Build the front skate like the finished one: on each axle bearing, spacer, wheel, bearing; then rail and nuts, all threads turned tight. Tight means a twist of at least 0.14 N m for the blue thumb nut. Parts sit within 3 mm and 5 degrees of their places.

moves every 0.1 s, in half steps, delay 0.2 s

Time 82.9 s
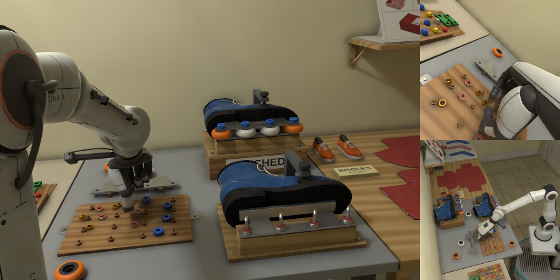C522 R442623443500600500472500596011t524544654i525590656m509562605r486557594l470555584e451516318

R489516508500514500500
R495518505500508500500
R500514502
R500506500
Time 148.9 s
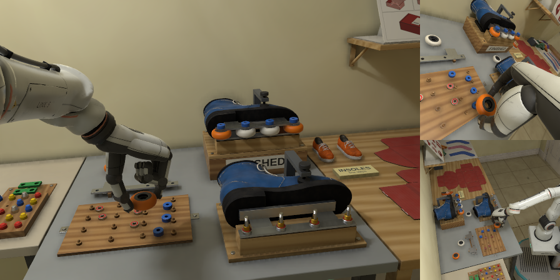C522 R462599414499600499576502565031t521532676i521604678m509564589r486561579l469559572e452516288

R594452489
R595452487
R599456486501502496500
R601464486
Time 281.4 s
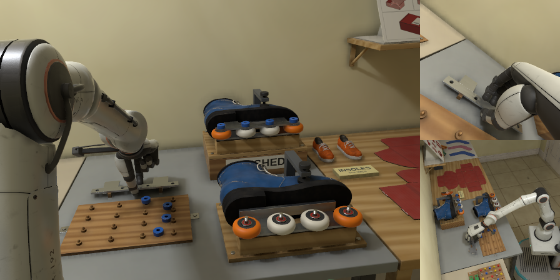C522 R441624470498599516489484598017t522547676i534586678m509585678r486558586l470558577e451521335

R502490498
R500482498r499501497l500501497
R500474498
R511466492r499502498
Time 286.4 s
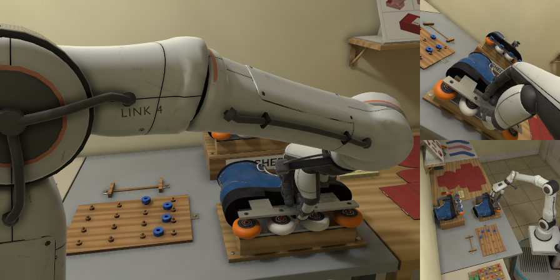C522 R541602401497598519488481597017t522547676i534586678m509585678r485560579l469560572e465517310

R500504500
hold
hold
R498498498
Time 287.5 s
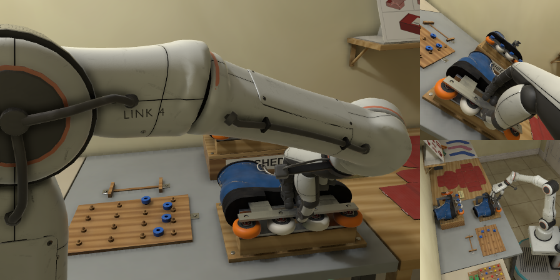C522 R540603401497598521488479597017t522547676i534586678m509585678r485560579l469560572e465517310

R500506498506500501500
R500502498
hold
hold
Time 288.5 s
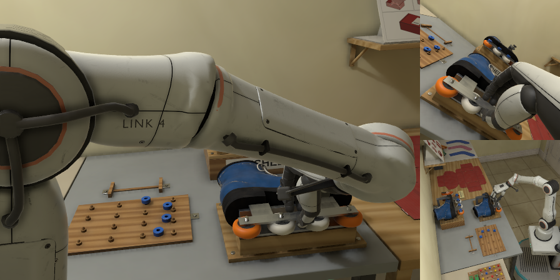C522 R541605401497596529488471595019t522546677i533586678m509586678r485560579l469560572e465517310

R499464494t500497500i500503500m500503500
R499452492m500503500r500500504l501498505
R495454497i500501500r500498505l500498504
R492462501r501497510l500497508
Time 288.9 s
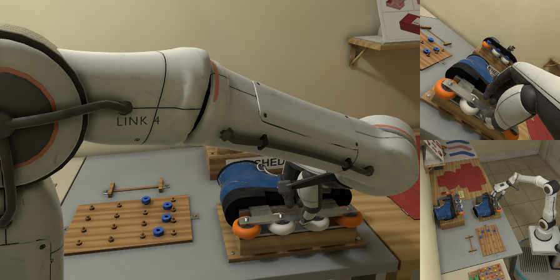C522 R541601400497596529488471595024t521544677i534589678m509588678r485560579l469560572e464516309

R494480503r500499506l500499505
R498492500r500500505l500501504
Rr500500503l501500502
Rr500500503l501500502
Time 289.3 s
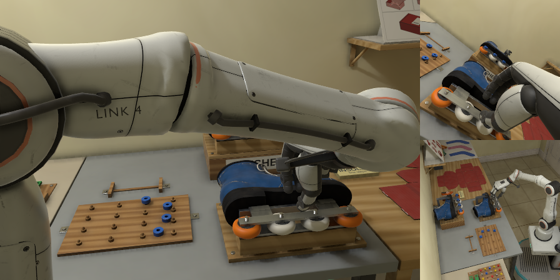C522 R540593400497596529488471595026t521543677i534590678m509591678r486557589l469556580e461516308

Rr500500503
Ri500501500r500500502l501500502
Rt500494501i500509502m500495496l501499501
Rt499476503i497528504m498479479l501499501
Rt500459502i495544502m499474455l500499501
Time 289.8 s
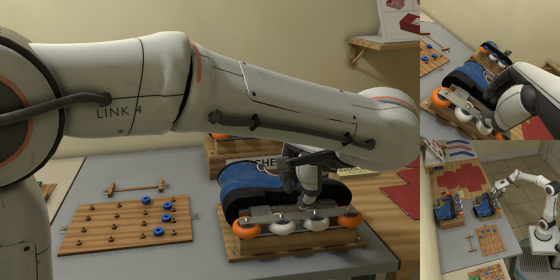C522 R540593400497596529488471595027t521542677i534590678m509591678r486558593l469557583e461516308

Rt501453499i491545497m500479441
Rt501464495i492530494m502492452
Rt500481496i493514496m501500476
Rm501500490
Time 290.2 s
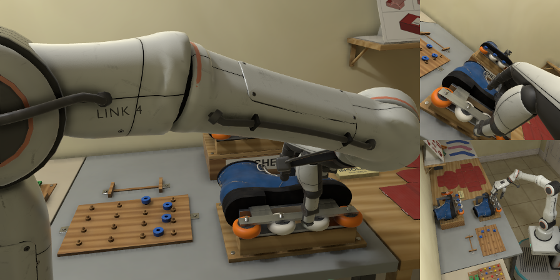C522 R540593400497596529488471595074t521503679i529635681m508563632r486558593l469556584e461516308

hold
hold
hold
hold
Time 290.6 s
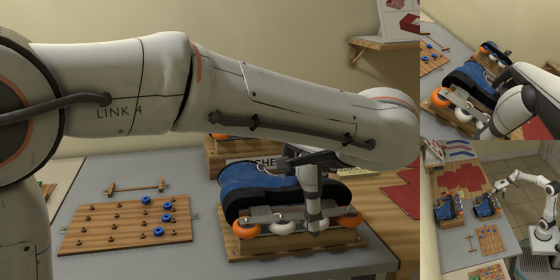C522 R540593400497596529488471595099t521485675i522648676m509562606r486558593l469555584e461516308

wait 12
R475484517498508502500t500508501i499490502
R447470534496518503500t500513501i499484502
R423464546494526501500t500516501i500483501
R416470550492530501500t500513500i500487500
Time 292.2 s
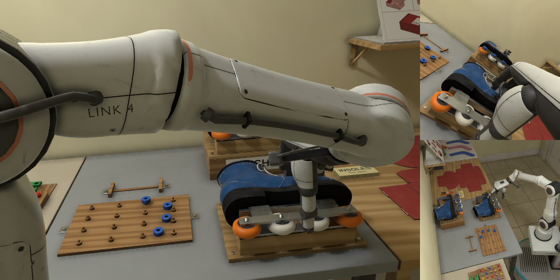C522 R536592402497596528492472596092t521489676i521643677m509561605r486558593l469555584e459516307

R414480552492530503500t500513500i500488500
R417490549494528503500t500514500i500487500
R427496546494526503500t500514500i500487500
R432496541496524503500t500511499i500488492
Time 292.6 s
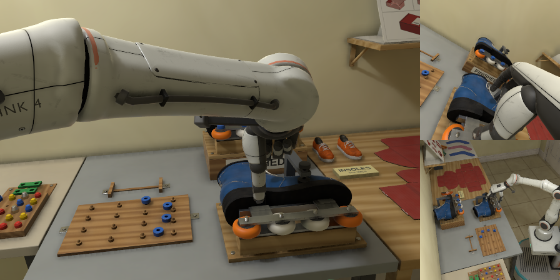C522 R519587413500598522514478597064t521507676i521624678m509561605r486558593l469555584e446515299

R436496538496520501500t500509495i501488485
R438496538496520501500t500509488i502488480
R440496539496520503500t501509483i502490486
R440498537497520505500t500504491i501492494
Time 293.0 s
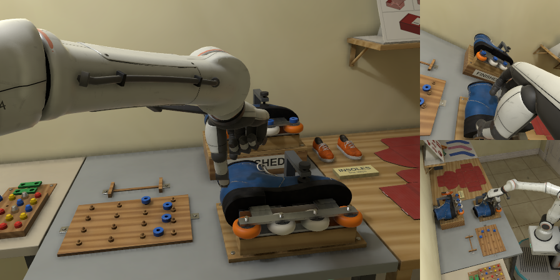C522 R505587421502599517531483594040t522522674i522605666m509561605r486558593l469555584e443516292

R438500538497522505500t501505490i500497499
R434500540494522503500t501505494i500497500
R433502543494522503500
R431518545492526503500t501503498
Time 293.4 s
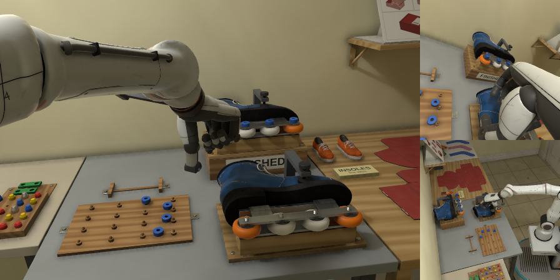C522 R492587429503599513546487588027t523531658i524596657m509561605r486558593l469555584e447516292

R427538546492532503500t500502499
R436564542493532505500t500502500
R449582534491532506500t500502500i500499500
R464586525491530506500t501504499i501496499m500500498r500500499l501500499
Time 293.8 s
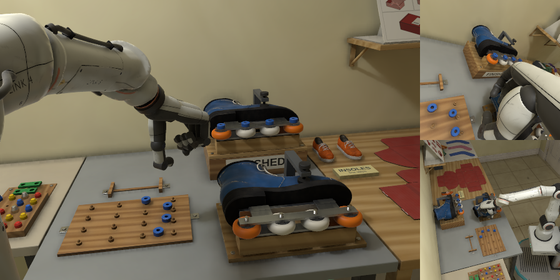C522 R477592438503600507564493576022t523535655i524595657m509561605r486558593l469555584e451515302

R471578519494526503500t501503500i500500499m500501500r500500501l501500500
R478566514496518503500i500501500
R485552509498510502500
R492534503
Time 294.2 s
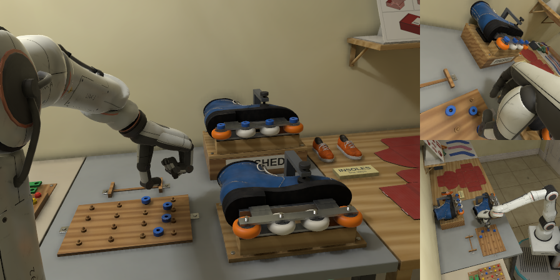C522 R469610444501600501579499561018t524538654i524593656m509562604r486557593l470555584e450517319

R498518498500500500500
R500506498
R502504498
R502504498
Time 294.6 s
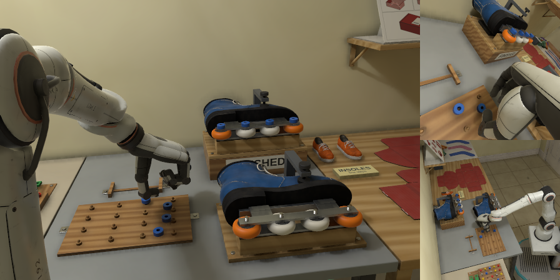C522 R468617445501600500581500559019t524538655i524595656m509562605r486557594l470555584e449518324

R502504498
R500506498
R502506498
R502506498
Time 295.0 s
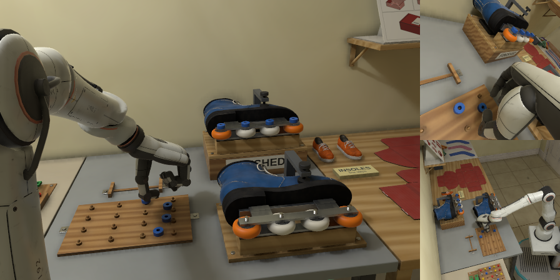C522 R468618445501600500581500559019t524538655i524595656m509562605r486557594l470555584e449518324

R502504498
R500504498
R500506498
R500510500
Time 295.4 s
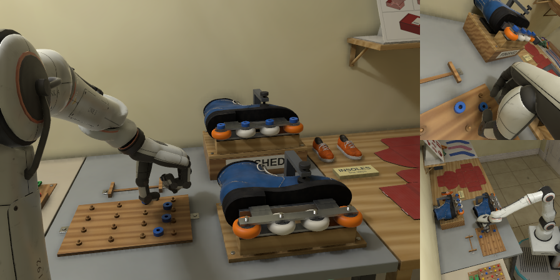C522 R468620445501600500581500559019t524538655i524595656m509562605r486557594l470555584e449518325

R502514500
R502510498
hold
R500498498
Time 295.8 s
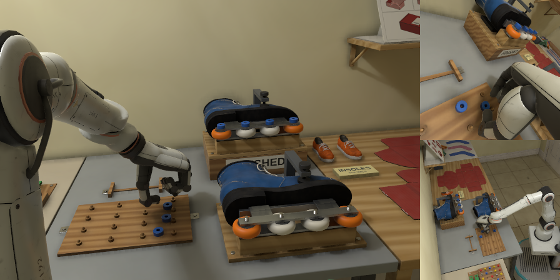C522 R468623445501600500581500559019t524538655i524595656m509562605r486558594l470555584e449518326

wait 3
R502498498
R504498497
hold
hold
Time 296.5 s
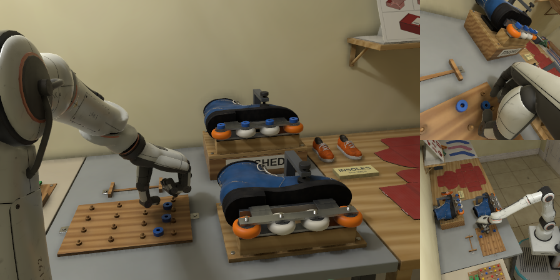C522 R468623445501600500581500559019t524538655i524595656m509562605r486558594l470555584e449518326

R500508498
R500518498
R502520500
R502514500
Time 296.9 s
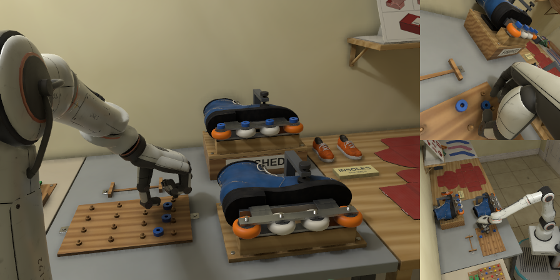C522 R468624444500600500581500559019t524538655i524595656m509562605r486558594l470555584e449518326

R502506500
hold
R502498498
Rt500502500i500497500
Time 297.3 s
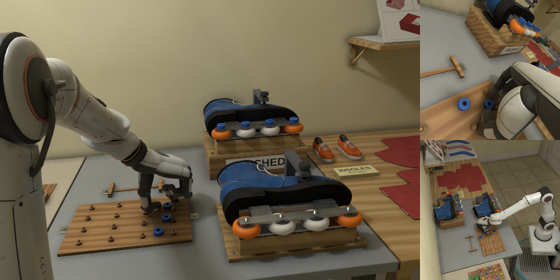C522 R468627445501600500581500559019t524538655i524595656m509562605r486558594l470555584e449519328

Rt500504500i500495500
Rt500504500
Rt500503500i501495500
Rt500502500i501495500
Rt500502500i501495500
Rt500503500i500495500
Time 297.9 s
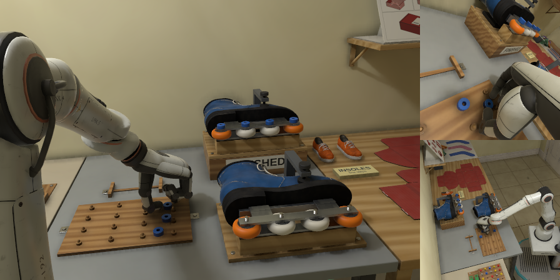C522 R468627445501600500581500559013t524542655i525590657m509562605r486558594l470555584e449519328

Rt500503500i500495500
Rt500504500i500495500
Rt500501499i500498499
Rt501505497i501495497m500500498r500500497l500500498
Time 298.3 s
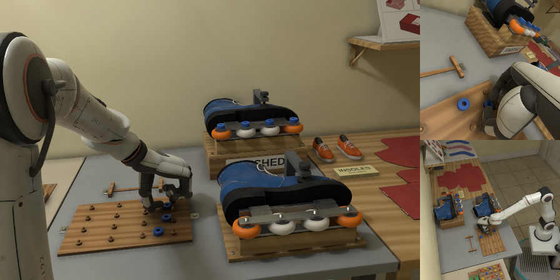C522 R468627445501600500581500559007t524545655i525584657m509562605r486558594l470555584e449519328

Rt501508495i502492495m500499495r500500496l501500496
Rt502510495i502491495r500500496
Rt501512495i502490495m500500495r500500496l501501496
Rt501508497i501492497m500500495r500500496l501501496
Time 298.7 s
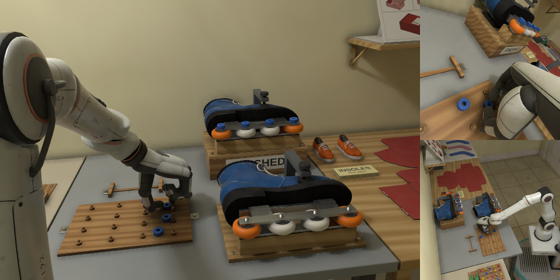C522 R468627445501600500581500559007t524545655i526584657m509562603r486557592l470556582e449519328

Rt501506498i501495498r500500496
Rm500500496r500501496l500501497
Rm500500496r499501496l500501497
R500496498i500495498m500500496r499501496l500501497
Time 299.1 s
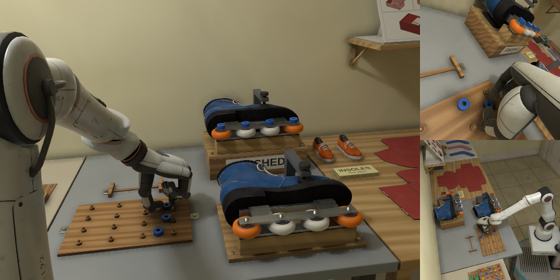C522 R468627445501600500581500559007t524545655i526583657m509562596r486557587l471557578e449519328

R500494498m500500496r499501496l500501497
R502488500
R504482497m500502498r500502498l500501498
R508470486
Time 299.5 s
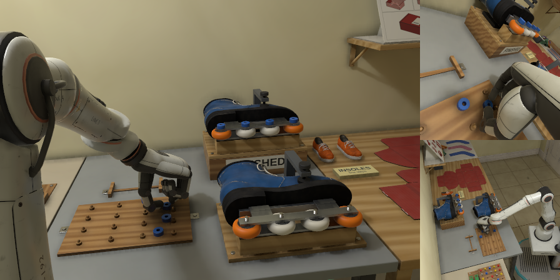C522 R468626445501600500581500559007t524545655i525584657m509562592r486558582l470558574e449519327

R514462475
R528456454m500501499r499502499
R539454436
R547452424
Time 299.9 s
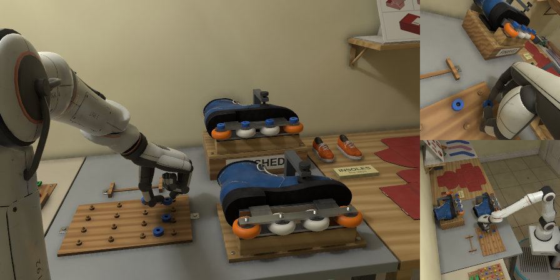C522 R470621442501600500581499559007t524545655i525584657m509564590r486560580l469559572e450517323

R549452422t501507498i501494497
R551452420t501508497i501493496
R551452422t501509497i502492496
R560450428t501510496i502491495
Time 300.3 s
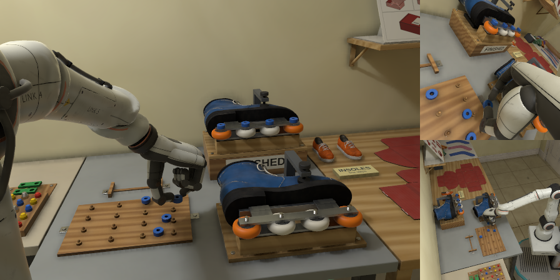C522 R480610425500600501581499559008t524545655i525584657m509564589r485561580l469559572e451515300

R569450441t501511495i502490495
R582448459i502489495
R589450476
R597454486
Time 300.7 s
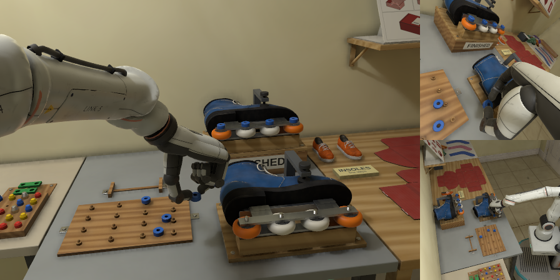C522 R493599411500600501581500559008t524545655i526584657m509564589r485561580l469559572e447516288

R600464490
R602474490
R604484489
R604492489
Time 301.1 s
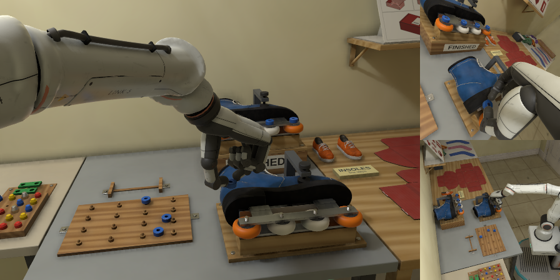C522 R514591408499600500580501559008t524545655i526583657m509564589r485561580l469559572e446516294

R606498489
R606502491501502496500
R604504491
R600512490
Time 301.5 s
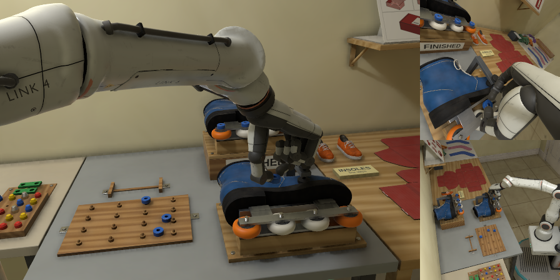C522 R533589406499600500580501559008t524545655i526583657m509564589r485561580l469559572e449515301

R594524489
R578536492
R560540495
R542536496
